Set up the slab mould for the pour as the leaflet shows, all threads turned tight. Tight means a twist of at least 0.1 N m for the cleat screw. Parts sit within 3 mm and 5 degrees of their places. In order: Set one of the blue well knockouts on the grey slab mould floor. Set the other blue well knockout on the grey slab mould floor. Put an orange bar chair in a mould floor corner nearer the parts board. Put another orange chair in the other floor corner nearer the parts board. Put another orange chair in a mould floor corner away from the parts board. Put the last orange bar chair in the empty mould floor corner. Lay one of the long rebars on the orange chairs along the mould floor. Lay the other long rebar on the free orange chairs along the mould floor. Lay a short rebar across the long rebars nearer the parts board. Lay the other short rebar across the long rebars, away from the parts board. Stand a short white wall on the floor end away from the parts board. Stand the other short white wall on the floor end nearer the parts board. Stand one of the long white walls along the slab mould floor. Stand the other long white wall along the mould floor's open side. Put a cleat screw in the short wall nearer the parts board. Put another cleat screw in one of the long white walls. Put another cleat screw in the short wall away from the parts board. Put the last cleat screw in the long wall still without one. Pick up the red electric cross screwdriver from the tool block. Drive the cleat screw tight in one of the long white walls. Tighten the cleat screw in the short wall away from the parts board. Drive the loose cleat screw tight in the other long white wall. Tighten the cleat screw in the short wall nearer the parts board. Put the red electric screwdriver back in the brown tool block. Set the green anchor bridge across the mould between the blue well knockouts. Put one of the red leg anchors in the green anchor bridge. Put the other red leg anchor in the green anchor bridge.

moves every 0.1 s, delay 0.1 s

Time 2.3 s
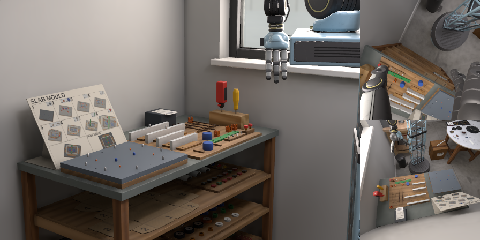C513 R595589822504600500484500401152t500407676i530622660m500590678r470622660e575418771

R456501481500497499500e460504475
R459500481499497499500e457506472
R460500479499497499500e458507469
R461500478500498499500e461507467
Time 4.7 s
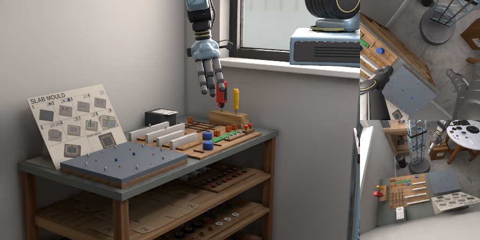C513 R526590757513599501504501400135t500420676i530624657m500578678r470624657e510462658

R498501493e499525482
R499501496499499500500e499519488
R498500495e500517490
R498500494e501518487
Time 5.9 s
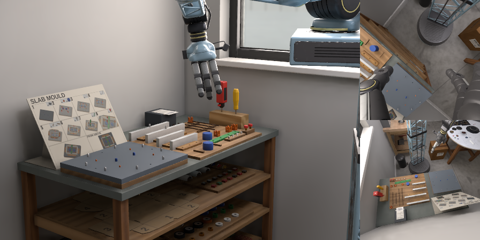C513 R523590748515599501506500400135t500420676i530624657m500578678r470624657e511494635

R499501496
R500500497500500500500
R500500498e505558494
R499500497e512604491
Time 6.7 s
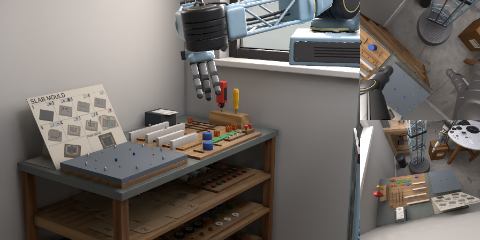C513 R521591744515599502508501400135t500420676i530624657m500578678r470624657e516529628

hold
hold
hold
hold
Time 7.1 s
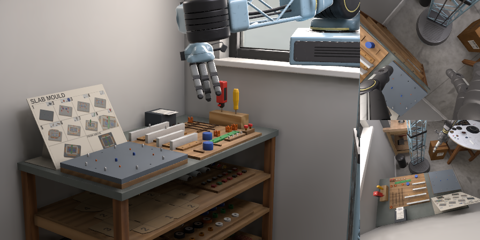C513 R521591742514599501510500400135t500420676i530624657m500578678r470624657e517523626

hold
R500500500498489500500
R500500500496476500500e499497502
R500499500494466499500e499499501
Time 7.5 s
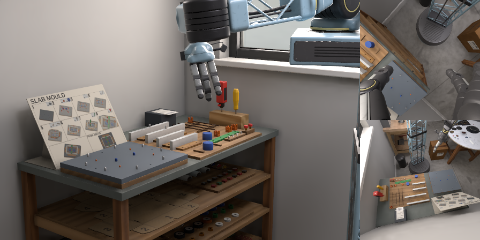C513 R521591742514599501515499401135t500420676i530624657m500578678r470624657e517522626

R500499500494461499500e500500501
R500500500494459500500e501498498
R501500500494459500500e501498498
R501500500494458500500e500497501
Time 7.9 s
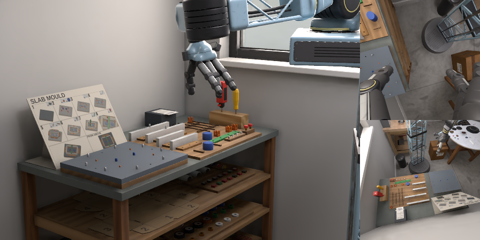C513 R520590741515599501563492422135t500420676i530624657m500578678r470624657e517521626

R500500501493458499500e499497500
R500500501494459499500e500498500
R500500500494459499500e501499499
R500500500494458500500e501499499
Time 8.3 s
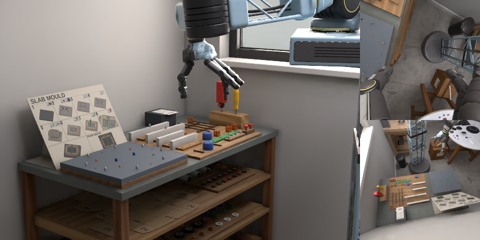C513 R521591742515599502597486479135t500420676i530624657m500578678r470624657e517520626

R500500500493458500500
R500500500493459500500e499496501
R500499500493459500500e500499499
R500499500494459499500
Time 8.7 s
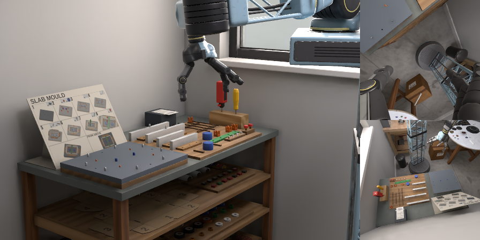C513 R521591742514599501594486532135t500420676i530624657m500578678r470624657e516519626

R500500500494458499500e500495500
R500501500494458500500e501497498
R500500500493459500500e499498501
R500499500493459500500e499497500
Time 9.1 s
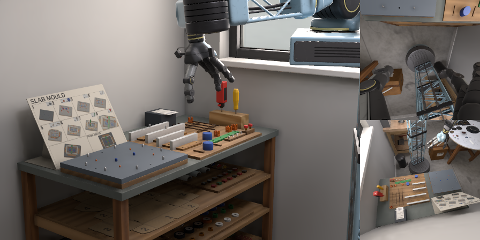C513 R521591742514599502559490580135t500420676i530624657m500578678r470624657e517518626

R501500501494459499500
R500499501494458500500e500496500
R500500500493458500500
R500500500493459500500e499496500
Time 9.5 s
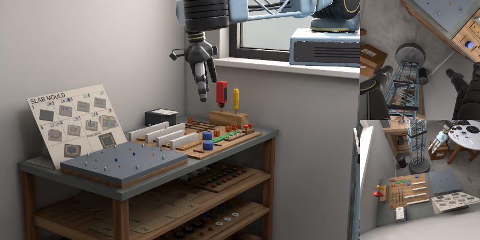C513 R521590742514599502503498600135t500420676i530624657m500578678r470624657e516516626

R500500500494459499500e500497501
R501500500494459499500e501501498
R500500500494458500500
R500500500493458500500e499496501
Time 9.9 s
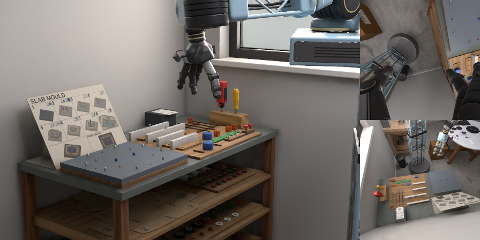C513 R521590741514599502447506584135t500420676i530624657m500578678r470624657e516515626

R500500501493459499500
R500499501494459499500e499496502
R500499500494459500500e500495500
R501500499494458500500e501498499
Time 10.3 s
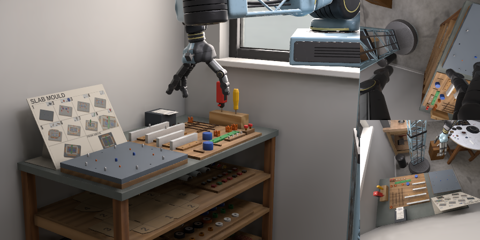C513 R520590742514599501406513532135t500420676i530624657m500578678r470624657e516512626

R500500500493458500500e499495501
R500501500493458499500e499497501
R500500501494459499500e499496501
R500500500494459499500e500495501
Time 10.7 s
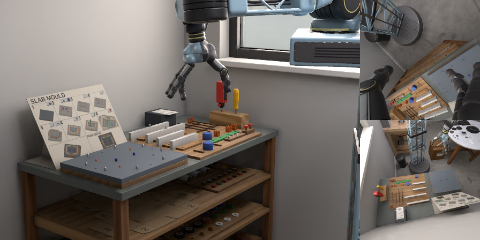C513 R521590741514599501403514479135t500420676i530624657m500578678r470624657e516511627

R500499500493458500500e499494500
R500500500493457500500e499494502
R500501501493457500500e499496501
R500500500494457499500e501496499
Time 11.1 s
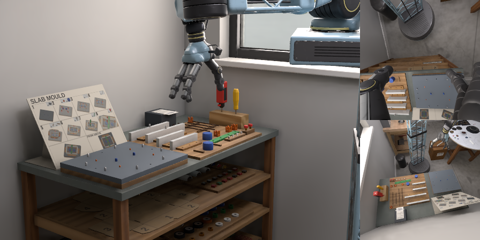C513 R520590742514599501433510427135t500420676i530624657m500578678r470624657e515509627

R500499500495464499500
R500499500497479500500e500498501
R501500501499492500500
R500501501500498500500
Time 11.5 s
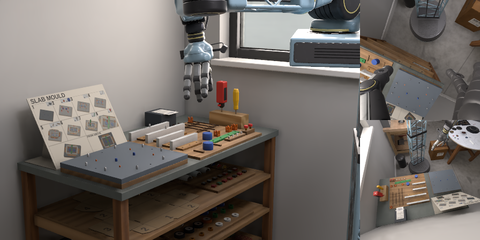C513 R521590741514599501475504403135t500420676i530624657m500578678r470624657e515507627

R500500499500499500500
R500500500500498500500
R500500500499498500500
R500500500499498500500e499495501
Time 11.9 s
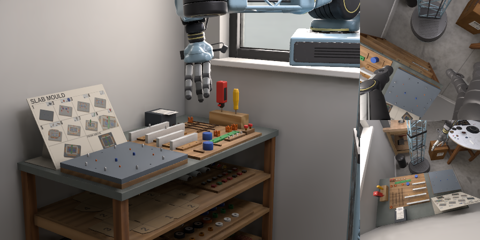C513 R521590741514599501479504402135t500420676i530624657m500578678r470624657e516507627

R500500500500498500500e500490501
R500500501500498500500e499487503
R500499500500498500500e500487502
R500499500500497500500e500487503
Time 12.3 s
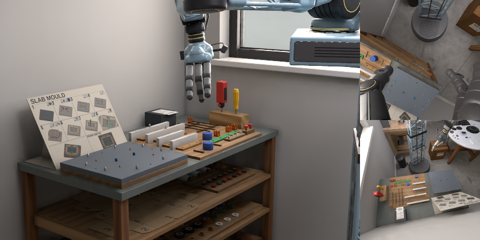C513 R521591741514599501482504402135t500420676i530624657m500578678r470624657e515504628

Re500486503
R502501501499499499500e497476508
R504502502499499499500e497456516
R504502502499499499500e498440522
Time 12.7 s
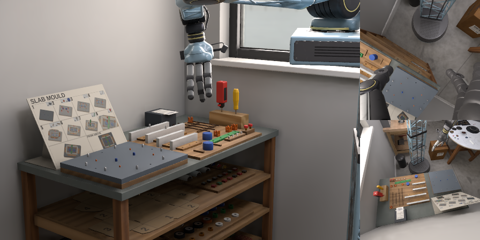C513 R521591741515599501484503401135t500420676i530624657m500578678r470624657e515497629

R503500501500498499500e502435524
R500499500500497500500e504436527
R496498498500497501500e508437529
R494496498500496502500e510443528
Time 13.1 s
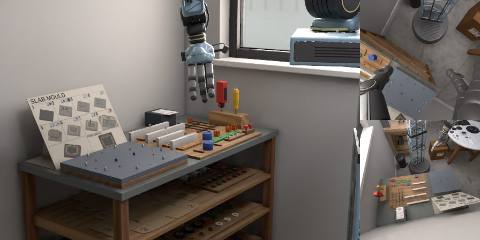C513 R522591742516599500487502401135t500420676i530624657m500578678r470624657e515472639

R495496499500496501500e508464518
R498498500500497500500e504483509
R499500500500498500500e501495504
R500500500500498500500e501495503
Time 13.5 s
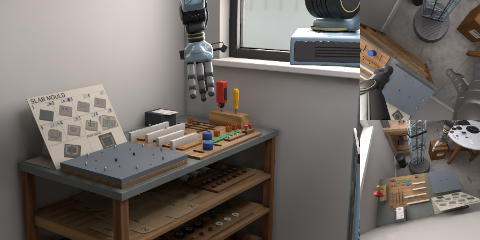C513 R521590742515599501492502400135t500420676i530624657m500578678r470624657e518456647

R501499500500498500500e502493504
R501500500500498500500
R500500500
hold
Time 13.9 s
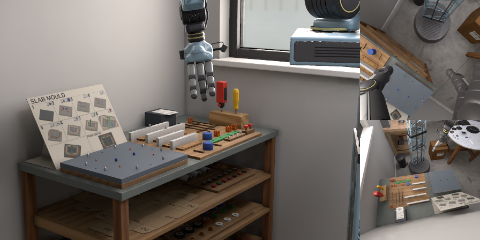C513 R521590742514599501495502400135t500420676i530624657m500578678r470624657e519453649

hold
hold
Re501495505
Re504481515
Re506472525
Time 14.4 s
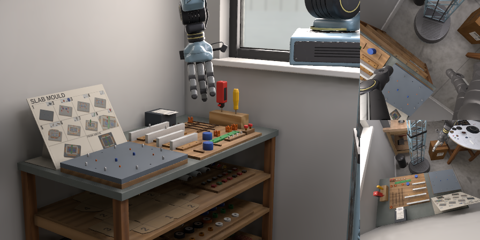C513 R521591741515599501495502400135t500420676i530624657m500578678r470624657e519450651

Re507469529
Re508470530
R499499500e509472530
R499499500e509475529
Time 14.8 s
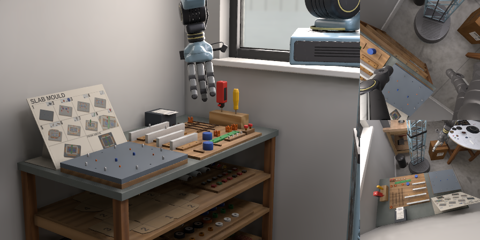C513 R521591742515599501495502400135t500420676i530624657m500578678r470624657e521441660

Re509477529
Re509478529
Re509480528
Re509482527
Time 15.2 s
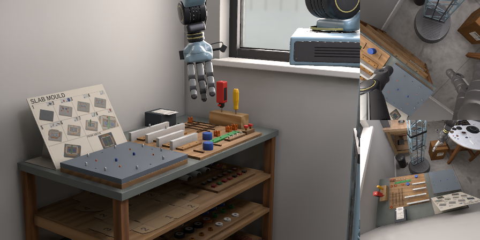C513 R521591742515599501495502400135t500420676i530624657m500578678r470624657e525431672

Re509484526
R499499500e509485526
Re508487525
R500499500500499501500e508488524
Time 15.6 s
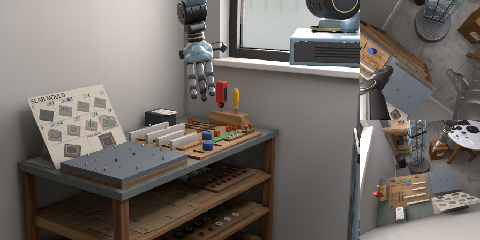C513 R521591742515599501495502400135t500420676i530624657m500578678r470624657e529424683

R501500500e508489524
Re508490524
Re508492522
R499499500e508493521
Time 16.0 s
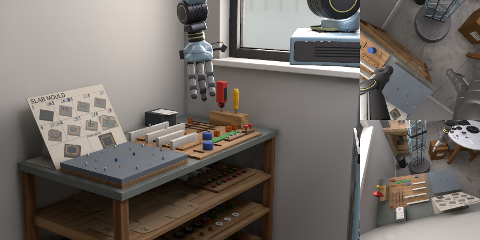C513 R521591742514599502496502400135t500420676i530624657m500578678r470624657e532420692

Re508493521
Re507494521
Re506495519
hold
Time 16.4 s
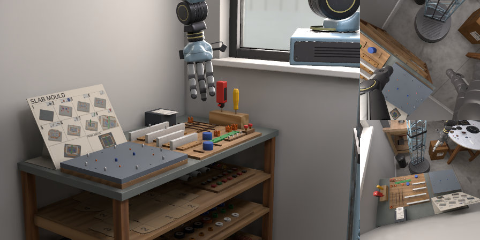C513 R521590742515599502496502400135t500420676i530624657m500578678r470624657e536416702

hold
hold
R500500500 B500500499
B500500494
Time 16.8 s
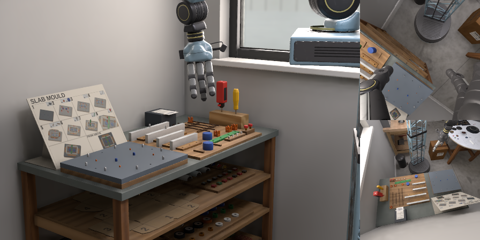C513 R521590741515599501496502400135t500420676i530624657m500578678r470624657e536416703

B500500486
B500500477
R500500501 B500500469
B500500461
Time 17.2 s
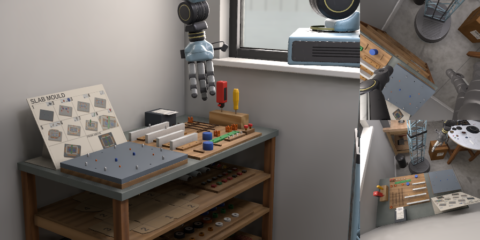C513 R522590745515599501493502400135t500420676i530624657m500578678r470624657e537416706

R501500501499501500500 B500500453
B500500446
B500500440
R500500501 B500500434
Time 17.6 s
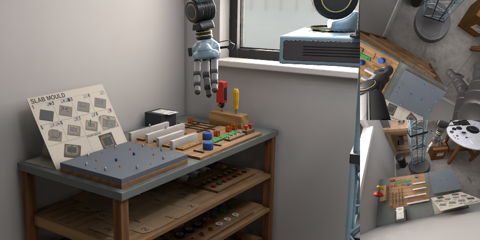C513 R530590759515599498479501402135t500420676i530624657m500578678r470624657e539416719

B500500429
R501500501 B500500425
B500500422
B500500419
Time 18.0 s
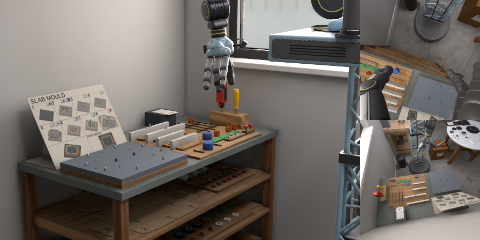C513 R545591779514599495460501408135t500420676i530624657m500578678r470624657e546416737

B500500418
B500500417
B500500417
B500500418
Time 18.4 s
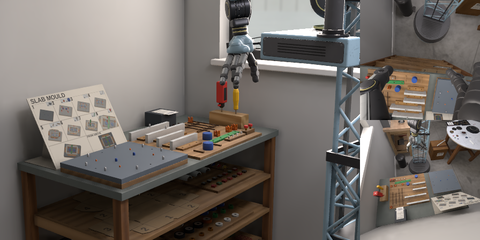C513 R567591797512599492440501420135t500420676i530624657m500578678r470624657e558416757

B500500421
B500500424
B500500428
B500500433
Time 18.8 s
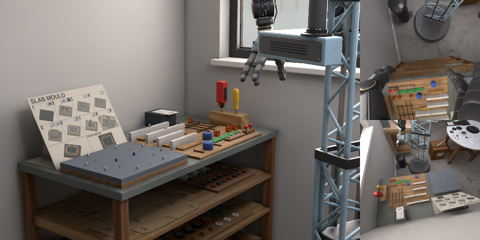C513 R592591809510599490424501436135t500420676i530624657m500578678r470624657e574416772

B500500438
B500500444
B500500451
R499500500 B500500458
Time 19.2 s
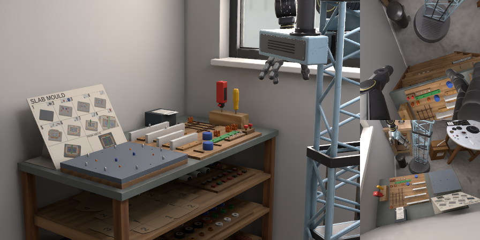C513 R613591815508599488413501450135t500420676i530624657m500578678r470624657e589416781

B500500466
B500500474
B500500483
R499500499 B500500491
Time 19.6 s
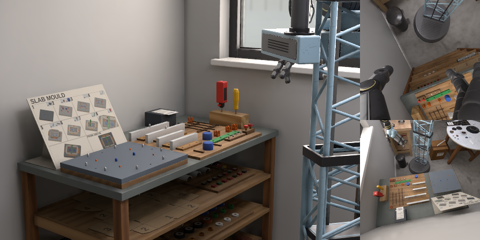C513 R626591816507599487409501460135t500420676i530624657m500578678r470624657e599416785

B503500502
B511500516
B522501531
R498500502500499499500 B532501544
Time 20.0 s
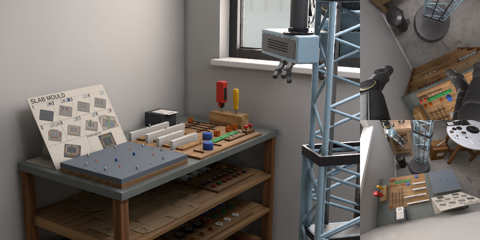C513 R625590817507599487409501460135t500420676i530624657m500578678r470624657e598416787

B539502555
R498500500 B546503564
R499500500500500500500 B550503571
B553503572
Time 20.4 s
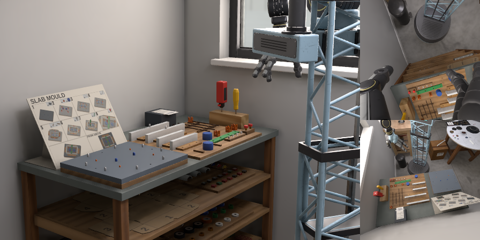C513 R602590829509599489416502446135t500420676i530624657m500578678r470624657e580416795

B552503572
B550503570
B545503563
B539502554
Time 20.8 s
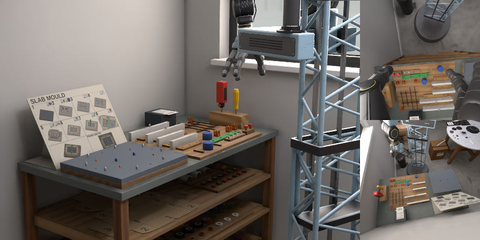C513 R569591841511599491429502430135t500420676i530624657m500578678r470624657e554416802

B531502541
B521501528
B510501513
R503499499
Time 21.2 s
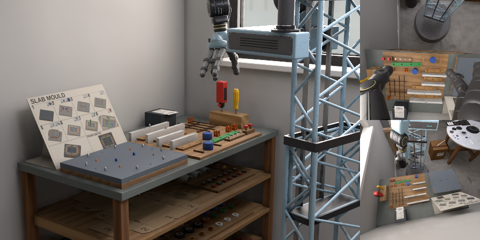C513 R547591845513599492438502421135t500420676i530624657m500578678r470624657e538416804

hold
R501500500
hold
hold
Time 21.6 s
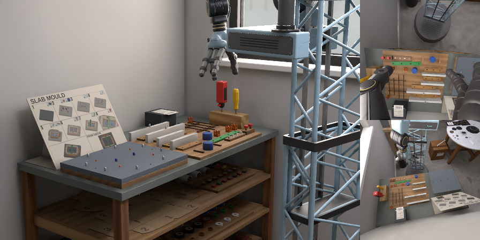C513 R547590844512599493439502421135t500420676i530624657m500578678r470624657e537416804

hold
hold
hold
B500500500
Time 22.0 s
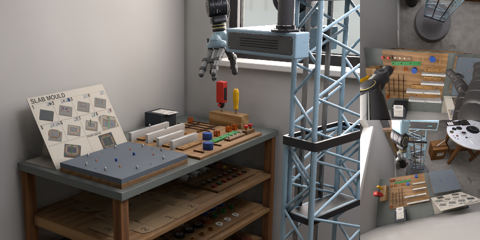C513 R547590844512599493439502421135t500420676i530624657m500578678r470624657e537416804

R500504500e500504500
R500511500e500512500
R500519500e500519500
R500522500e500522500
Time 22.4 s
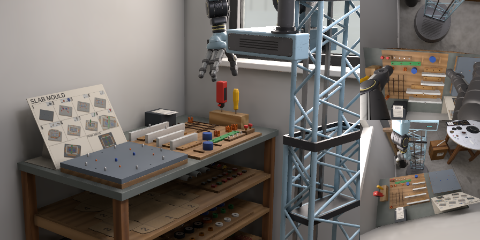C513 R547593844512599493439502421135t500420676i530624657m500578678r470624657e537418804

R501521500e500521499
R501514500e501515499
hold
hold
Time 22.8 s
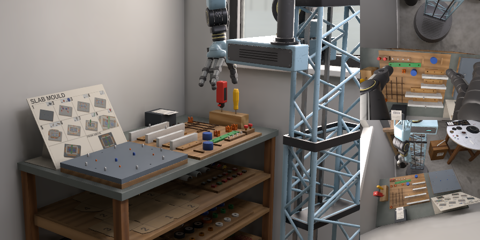C513 R547601844513599492439502421135t500420676i530624657m500578678r470624657e537426804

hold
hold
hold
R498506498500502500500t500504500m500497500
